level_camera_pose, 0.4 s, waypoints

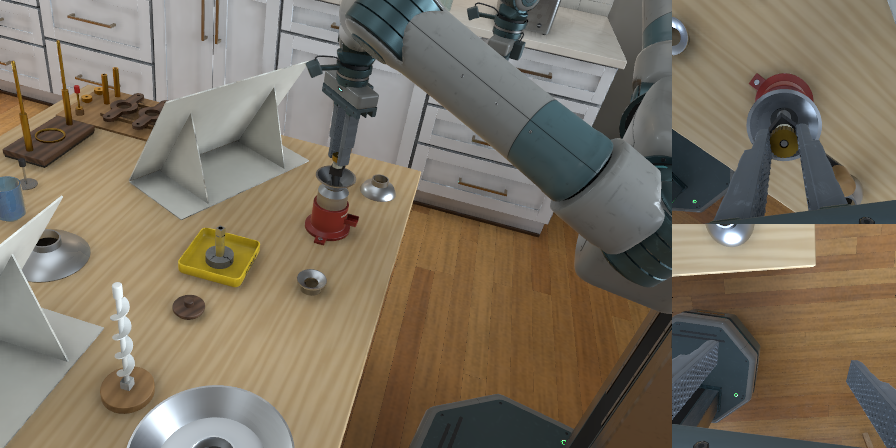R 434 533 1284, 0 100 0, 46 0 89, 128. L 94 602 1069, 0 100 0, -52 0 85, 25. Base. Camera 791, 9 59 81, 99 -14 0
R608633571500600500546500589128 L523650517500600500448500585025 B500500500

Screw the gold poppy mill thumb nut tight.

L523650517500600500547500588000
